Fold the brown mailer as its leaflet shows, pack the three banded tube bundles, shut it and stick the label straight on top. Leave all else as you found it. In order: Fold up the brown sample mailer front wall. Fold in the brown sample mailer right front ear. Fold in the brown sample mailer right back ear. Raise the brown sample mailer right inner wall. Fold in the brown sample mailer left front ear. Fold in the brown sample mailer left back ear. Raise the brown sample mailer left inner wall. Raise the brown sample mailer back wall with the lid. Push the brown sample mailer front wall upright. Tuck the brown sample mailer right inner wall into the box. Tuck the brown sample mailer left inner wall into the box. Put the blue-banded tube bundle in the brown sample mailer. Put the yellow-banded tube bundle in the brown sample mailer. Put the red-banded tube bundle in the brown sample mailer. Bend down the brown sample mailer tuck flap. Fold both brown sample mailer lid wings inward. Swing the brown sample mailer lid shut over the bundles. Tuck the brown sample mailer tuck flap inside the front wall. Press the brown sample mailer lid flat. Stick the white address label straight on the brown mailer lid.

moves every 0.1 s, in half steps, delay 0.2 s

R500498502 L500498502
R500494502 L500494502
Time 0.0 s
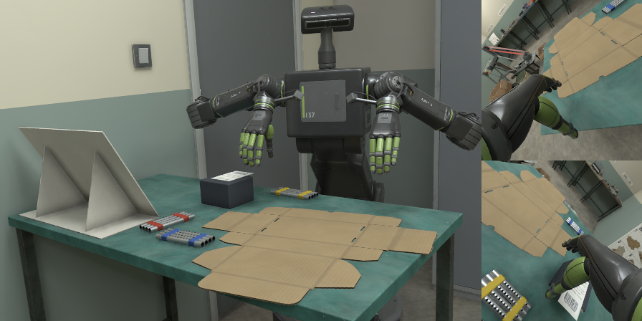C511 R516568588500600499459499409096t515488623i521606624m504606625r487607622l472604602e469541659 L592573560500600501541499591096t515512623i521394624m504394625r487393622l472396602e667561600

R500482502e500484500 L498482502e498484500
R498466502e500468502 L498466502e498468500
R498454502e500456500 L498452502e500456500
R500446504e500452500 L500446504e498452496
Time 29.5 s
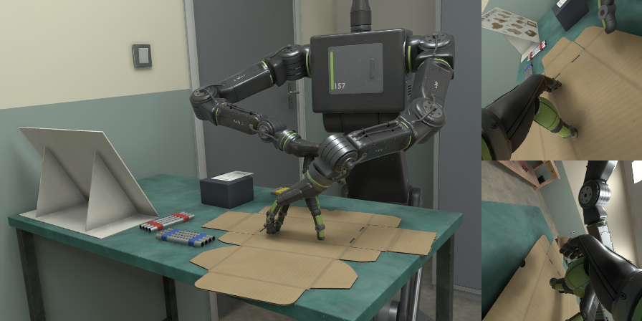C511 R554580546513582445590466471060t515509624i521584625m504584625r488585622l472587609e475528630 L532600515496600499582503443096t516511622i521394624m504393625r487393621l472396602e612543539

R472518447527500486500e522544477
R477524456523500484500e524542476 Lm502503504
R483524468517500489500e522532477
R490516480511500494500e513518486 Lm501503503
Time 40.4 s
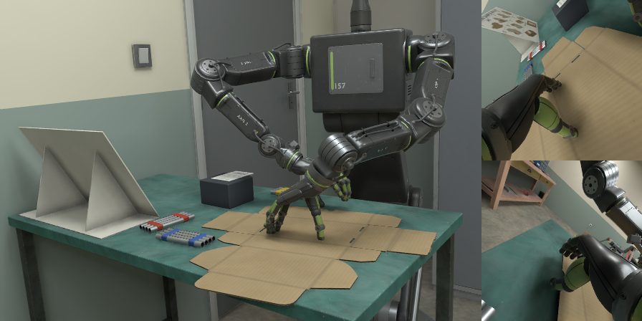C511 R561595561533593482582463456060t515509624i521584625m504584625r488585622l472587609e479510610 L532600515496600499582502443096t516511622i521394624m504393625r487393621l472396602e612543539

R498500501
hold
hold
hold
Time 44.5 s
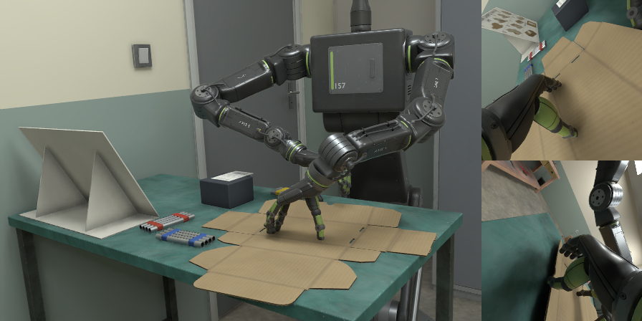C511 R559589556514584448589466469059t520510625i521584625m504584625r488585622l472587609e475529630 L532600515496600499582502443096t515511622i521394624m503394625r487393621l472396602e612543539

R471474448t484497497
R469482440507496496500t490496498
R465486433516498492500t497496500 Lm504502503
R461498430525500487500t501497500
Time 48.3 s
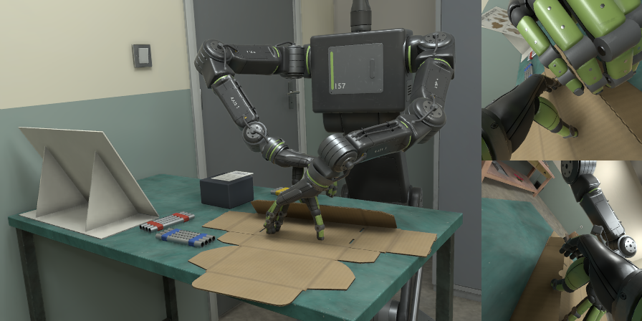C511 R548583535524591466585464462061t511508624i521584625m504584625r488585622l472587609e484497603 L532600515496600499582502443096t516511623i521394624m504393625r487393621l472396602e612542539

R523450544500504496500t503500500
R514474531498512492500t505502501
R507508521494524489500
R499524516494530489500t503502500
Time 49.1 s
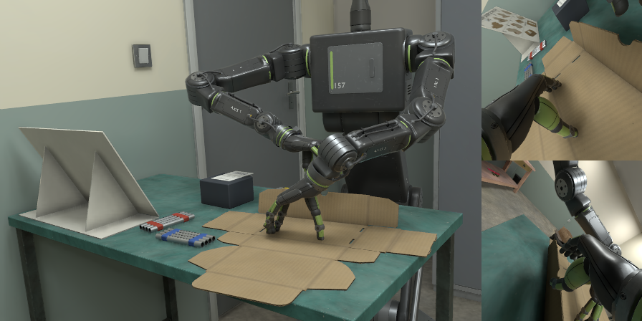C511 R554577550524588458572455447060t515510624i521584625m504584625r488585622l472587609e473522631 L532600515496600499582502443096t516511623i521394624m504394625r487393621l472396602e612542539

R455514517499532489500
R436510520503532492500
R417506523503530492500
R409512520504528491500
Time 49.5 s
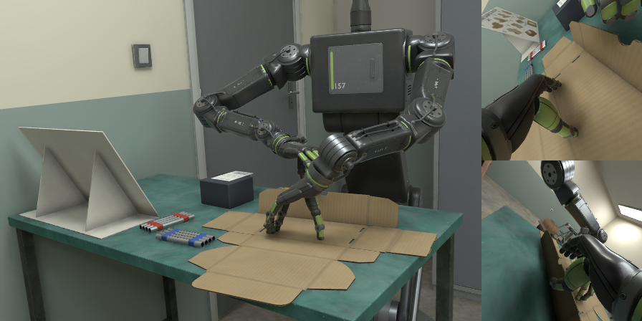C511 R547581554519585450553449433060t515510624i521584625m504584625r488585622l472587609e477539650 L532600515496600499582502443096t516511623i521394624m504394625r487393621l472396602e612543539

R405524516508528489500
R422532511508522489500
R446538505505514493500
R469536500503508496500
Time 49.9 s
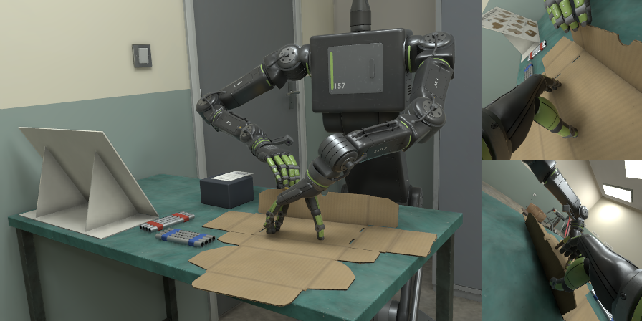C511 R528584559514586450534448421060t515510624i521584625m504584625r488585622l472587609e477537666 L532600515496600499582503443096t516511623i521394624m504394625r487393621l472396602e612543539

R486532498501504497500
R495524498
hold
hold
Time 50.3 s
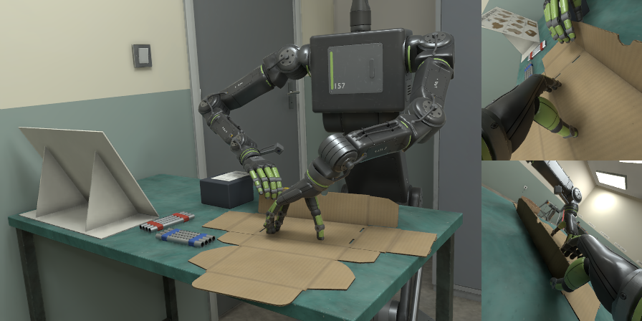C511 R520591560514586451526449418060t515510624i521584625m504584625r488585622l472587609e479539669 L532600515496600499582503443096t516511623i521394624m504394625r487393621l472396602e612543539

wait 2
R499500498
hold
L514538509t500481503i500510501m501511501r500512500l500508504
L513522504t499481502i500512501m500512500r500513500l501509505
L514504502i500513500r500512500
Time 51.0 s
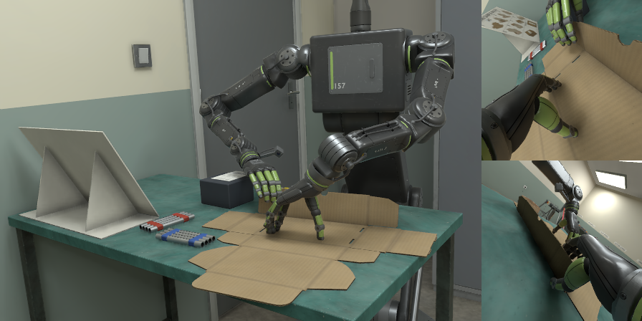C511 R519593560514586451525449418060t515510624i521584625m504584625r488585622l472587609e480540669 L532600515496600499582503443096t516511623i521394624m504394625r487393621l472396602e612543539

L514484497t500485501i500513500m501514501r500512500l500506503
L526476489498496492500t500496500i500506500m501514501r500506500l500508503
L541478483497490495500t500498500i500506500m500512500r500505500l500508502
L552492479499486494500t501490500i500507500m500502500r500502500l500505501
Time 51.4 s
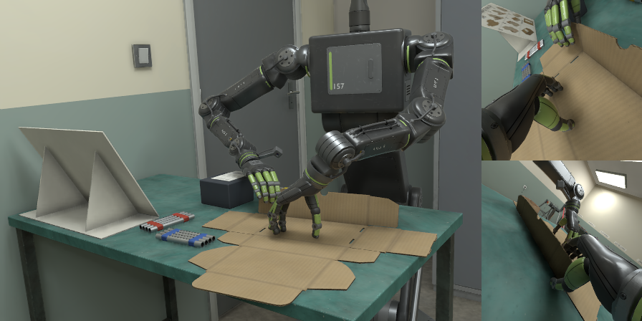C511 R518594559514586451525449418060t515510624i521584625m504584625r488585622l472587609e480540669 L533599515501600499582498443071t515493625i521410625m504404625r488409621l472405607e613542538

L556498478500486496500t500498500i500503500m500503500l500500499
L553498477500486496500t500492500i500505500m500504500l499498499
L555502476500484496500t500504500i500498500m500503500r500501500
L547506478499486498500t500504500m500501500
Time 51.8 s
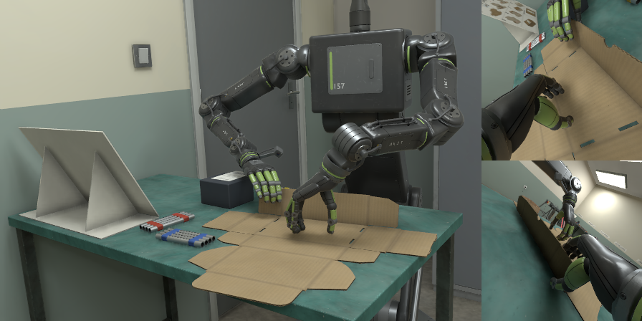C511 R519593559514586451525449418060t515510624i521584625m504584625r488585622l472587609e480540669 L543596510505600498587494451057t515487625i521418625m504412625r488414621l473416611e623544535

L533508485499492498500
L520508494
L508508498
L503506501
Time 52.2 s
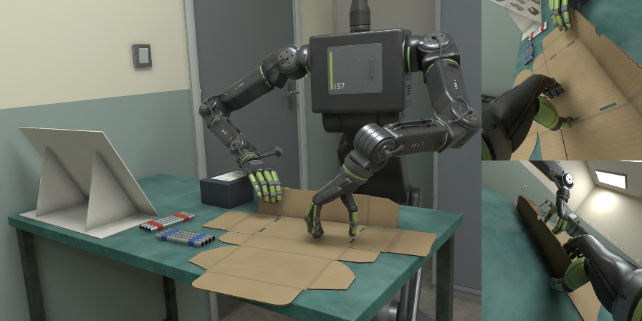C511 R519593559514586451525449418060t515510624i521584625m504584625r488585622l472587609e480540669 L553598505508600498591492459059t515490625i521416625m504416625r488415621l473417611e631546534

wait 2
L503504501
L503508501
L503514501
L504520500m499498501
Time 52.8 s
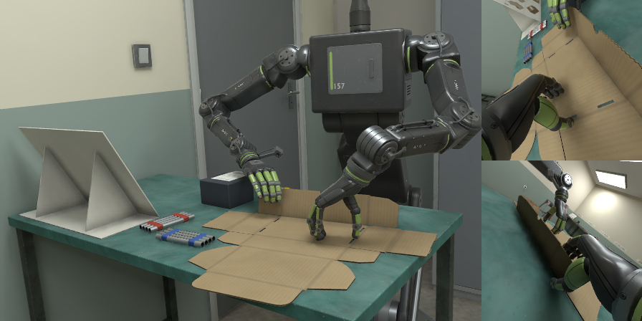C511 R519593559514586451525449418060t515510624i521584625m504584625r488585622l472587609e480540669 L554599505508600498591492459060t515491625i521416625m504416625r488415621l473417611e632546535

L504524500
L506528499i500498501
L507530501i500497501m499496501
L505534502499498494500m499495501
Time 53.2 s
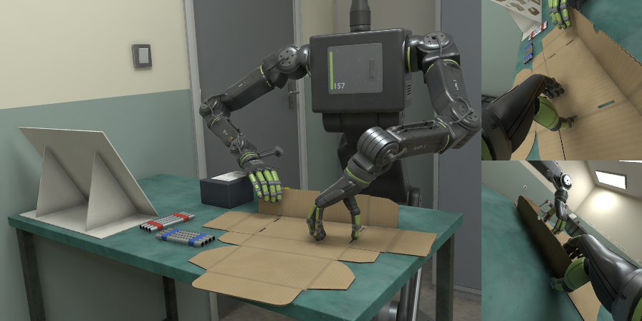C511 R519593560514586451525449418060t515510624i521584625m504584625r488585622l472587609e480540669 L553599505506600499591494459058t515491625i521417625m504418625r488415621l473417611e631546535

L502534504i500496501
Li500495501m499494501
Li499493501
L505534502i499491501m500493502
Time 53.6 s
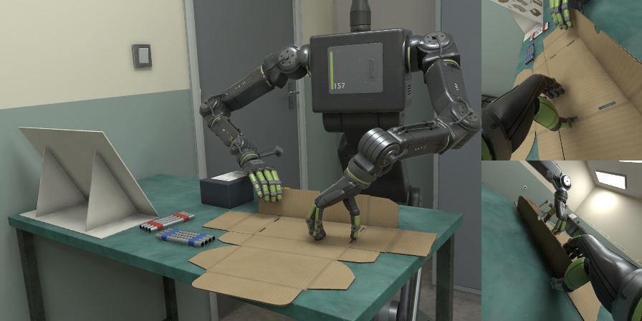C511 R519593560514586451525449418060t515510624i521584625m504584625r488585622l472587609e480540669 L553599505505600500591496459057t515491625i521420625m504418625r488415621l473417611e631547535

Li499490501
R498498496 Li499489501m500493502
R487494484502502499500 L505536502i499488501m500492502
R476488467502504499500 Li499487500
R474486450500498500500 Li499487500
R478486440500490500500 Li499486499m500492501
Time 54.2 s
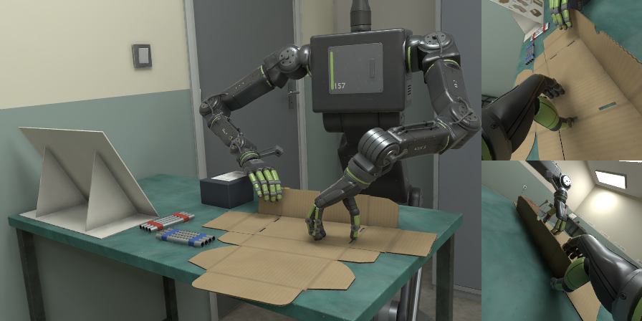C511 R518593559514586451525449417060t515510624i521584625m504584625r488585622l472587609e479539668 L553599505504600500591496459057t515491625i521420626m504417625r488415621l473417611e631547535

R488486438503484501500 Li499485499
R504490446505480502500 Li498485499m501492501
R514490450506478503500
R529492451509474504500 Li498486500
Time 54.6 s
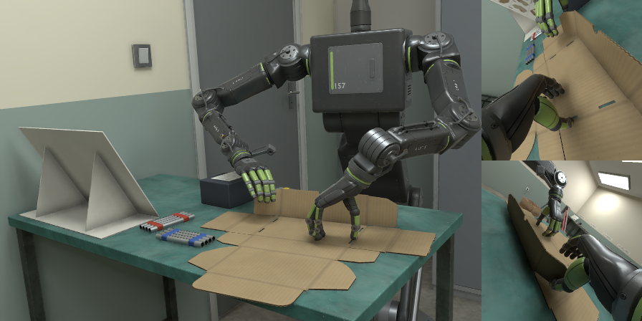C511 R514590548517587453530450419061t515508624i521584625m504584625r488585622l472587609e474532654 L553599505504600499591496460059t515491625i521418625m503415625r488415621l473417611e631547535

R545494452514470509500t499503501 Li498486500
R558498463517472511500 Li498485499m501494502
R566502479517474511500 Lm501495502
R562504493513482511500t501503500 Lm501496502l500496498
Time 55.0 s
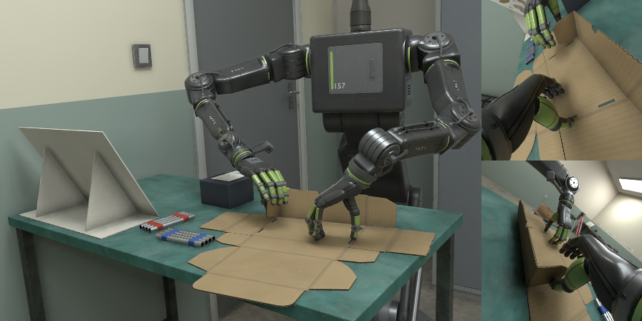C511 R522588537522590463548457423062t515507624i521584625m504584625r488585622l472587609e472517631 L553599505504600500591496460060t515491625i521417625m504414625r488415621l473417611e631547535

R547506503508490507500t501503500
R528506506 Lm500496502
R510502502t502502500 Li500491500l499497499
R503500501500500500500 Li500493500
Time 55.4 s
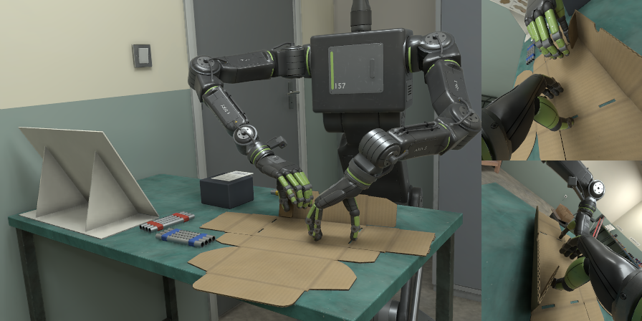C511 R535589535520595475561468427060t514510625i521584625m504584625r488585622l472587609e477507615 L552599505503600499591497459063t515491625i520412625m505414625r488415621l474416611e631547535

hold
Li501495500m499496503
R499498498t501500499 Li501496500
R485494497499502498500 Li501497500m499496502
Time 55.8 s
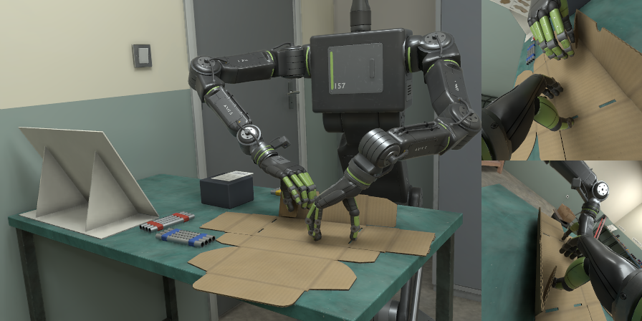C511 R536589536519595475561469428059t515511625i521584625m504584625r488585622l472587609e477507614 L552599505503600499591497460063t515491625i520411625m505415625r488415621l474417611e631547535

R464490496495506496500
R447480498492512493500t501499500 Li502497500m498495502
R437472504488518490500 Li502498500
R440458511488520490500 Li502499500
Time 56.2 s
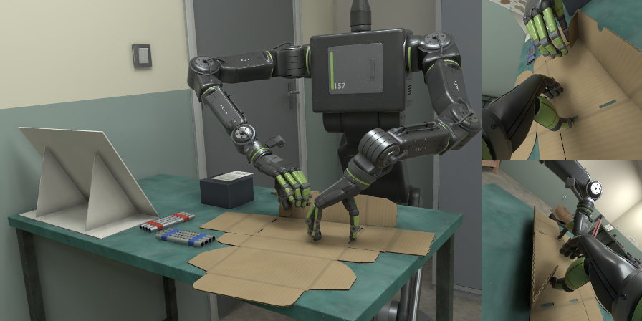C511 R531588535521594472558466426058t515511624i521584625m504584625r488585622l472587609e476507616 L552599505503600499591497460062t515491625i520412625m505416625r488415621l474417611e631547535

R455446517489518492500t500499500
R467454506488518495500 Li502500501
R474478489488520499500
R475506470488522502500 Li503500501m497493503
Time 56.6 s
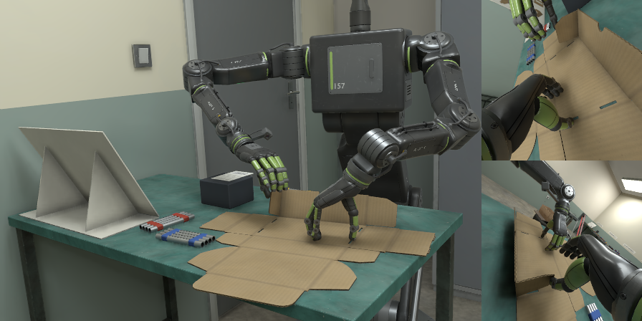C511 R519577538522589461545455423059t516510624i521584625m504584625r488585622l472587609e470509632 L552599505503600499591497460061t515491625i520413625m505417625r488415621l474417611e631547535

R477532456488524504500 L511538503i503501500m497493502
R472546454491518500500
R462548461495502494500 Li503502500m497492502
R451538467500488491500e505486453
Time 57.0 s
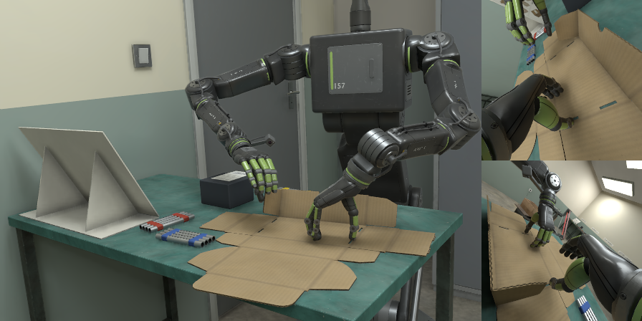C511 R514579532514586452534450420060t515509624i521584625m504584625r488585622l472587609e472524639 L552599505503600499592497460061t515491625i520413625m505417625r488415621l474417611e631547535

R441520470508478489500e502454438 Li502503501
R434508473515474490500e508444424 Lm498491503
R431502475519474493500e518456418 Li501504501m497490503
R438506476518478495500
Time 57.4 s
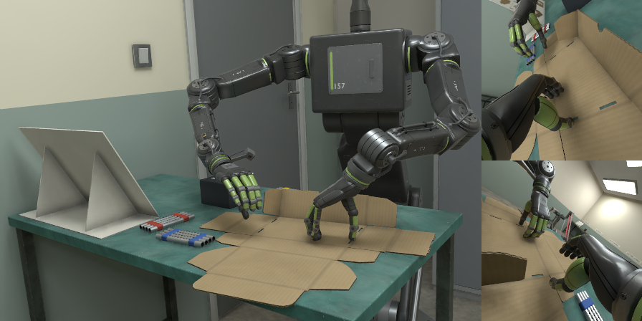C511 R503587524525586455537449423060t515509624i521584625m504584625r488585622l472587609e474523630 L552599505503600499591497460061t515491625i522413625m504417625r488415621l474417611e631547535

R451514480516484496500 Lm498492502
R468520487510488497500 Li500503500m499493502
R483522493506492499500 Lm500494502
R492520497 Li499504500
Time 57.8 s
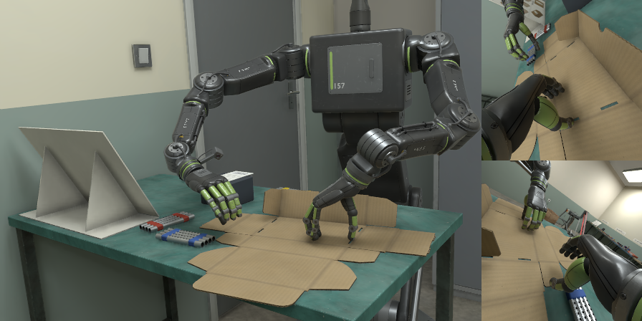C511 R491590521534589470547456423060t515509624i521584625m504584625r488585622l472587609e479519613 L551599505503600499591497460062t515491625i523415626m502413625r488415621l473417611e631547535

Lm501497503
Li498504500
R501498497 Lm501498503
Lm502498503
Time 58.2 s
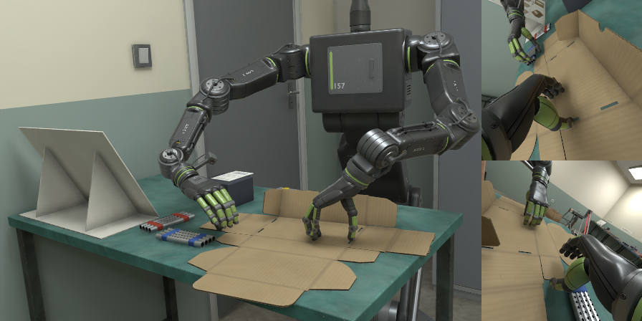C511 R489593520535590473549458424060t515509624i521584625m504584625r488585622l472587609e484523608 L551599505503600499591497460062t515491625i523415625m502412625r488415621l473417611e631547535

Li498503500m502499503
hold
Lm502500503
R504498500
Lm502501503
Li499501501
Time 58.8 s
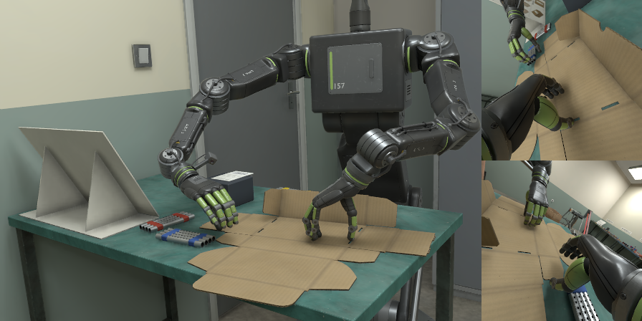C511 R489593520535590473549458424060t515509624i521584625m504584625r488585622l472587609e484523608 L551599505502600499592497460061t515491625i521417625m503413625r488415621l473416611e631547535

Lm502502503
Li499500501
Li499499500m502502502l499497499
R500500496 Lm502503502
R499500494500498500500
R498498492500496500500 Li500498500m502504502
